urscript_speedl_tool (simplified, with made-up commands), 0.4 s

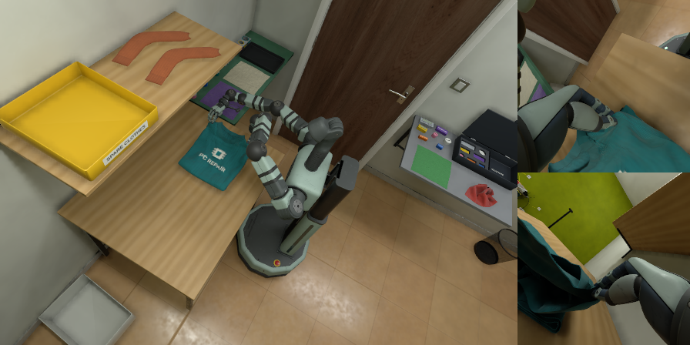R -4 1318 1139, -36 73 -58, -40 -68 -61, 0, tips 11 31 105, 16 42 105, 2 42 106, -11 38 102. L 223 1313 1005, -27 89 -36, -48 -45 -75, 0, tips 13 -29 106, 17 -42 105, 6 -41 107, -10 -39 103. Base. Camera 1429, 17 83 53, 98 -20 0

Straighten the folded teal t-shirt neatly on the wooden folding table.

right: speedl(in_tool([-0.002, -0.061, 0.034, 0.00, -0.03, 0.00]), a=5)
right: rq_move(255)
right: set_thumb([0.000, 0.000, 0.000])
right: set_index([0.000, 0.000, 0.000])
right: set_middle([0.000, 0.000, 0.000])
right: set_ring([0.000, 0.000, 0.000])
left: speedl(in_tool([0.001, -0.052, 0.051, 0.03, -0.02, -0.01]), a=5)
left: rq_move(255)
left: set_thumb([0.000, 0.000, 0.000])
left: set_index([0.000, 0.000, 0.000])
left: set_middle([0.000, 0.000, 0.000])
left: set_ring([0.000, 0.000, 0.000])
set_base([0.000, 0.000, 0.000])
